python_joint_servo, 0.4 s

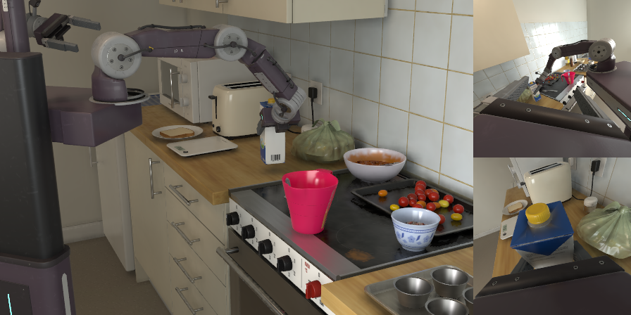R joints 46 81 58 74 59 48, 578 -411 133, 70 46 -54, 55 -84 0, 67. L joints 29 29 117 59 100 4, 349 93 441, -3 -99 -15, -90 9 -43, 110. Torso joints 878. Camera -1232 -1008 636, 89 35 -30, 36 -93 -2
right.servo_j([0.801, 1.419, 1.010, 1.297, 1.028, 0.844])
right.gripper.move(0.067)
left.servo_j([0.513, 0.502, 2.035, 1.034, 1.737, 0.065])
left.gripper.move(0.110)
torso.move(0.878)

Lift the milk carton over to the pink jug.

right.servo_j([0.802, 1.409, 1.036, 1.306, 1.025, 0.827])
right.gripper.move(0.057)
left.servo_j([0.502, 0.503, 2.027, 1.030, 1.736, 0.043])
